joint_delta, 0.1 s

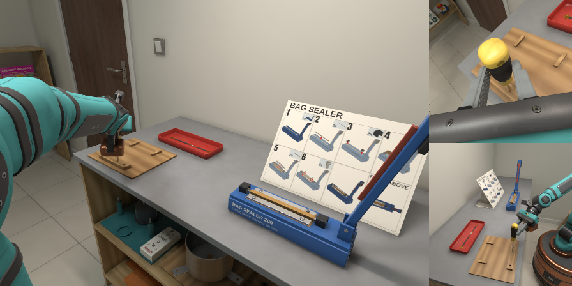R joints -27 -10 118 40 15 142, 640 341 167, 68 54 -50, 57 -82 -10, 33. Base. Camera -42 -281 518, 85 32 -42, 36 -93 2

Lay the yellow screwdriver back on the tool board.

R503491483458521544467
